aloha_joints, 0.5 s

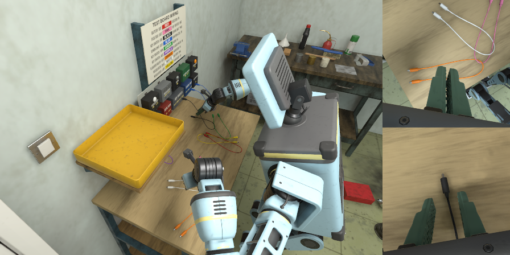R joints 107 58 -100 93 58 -43 45, 641 -354 58, 61 6 -79, 11 -99 0, 31. L joints 118 87 -64 140 -74 83 -164, 352 299 276, 34 -28 -90, -64 -77 0, 4. Torso joints 426. Base. Camera 143 738 981, 34 -67 -66, -89 -46 1
[2.065, 1.525, -1.122, 2.445, -1.291, 1.450, -2.863, 0.03, 1.876, 1.008, -1.748, 1.626, 1.017, -0.759, 0.780, 0.28, 0.426, 0.000, 0.000, 0.000]

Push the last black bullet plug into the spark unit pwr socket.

[2.065, 1.525, -1.122, 2.446, -1.290, 1.450, -2.863, 0.06, 1.822, 0.933, -1.746, 1.500, 1.015, -0.690, 0.751, 0.22, 0.426, 0.000, 0.000, 0.000]
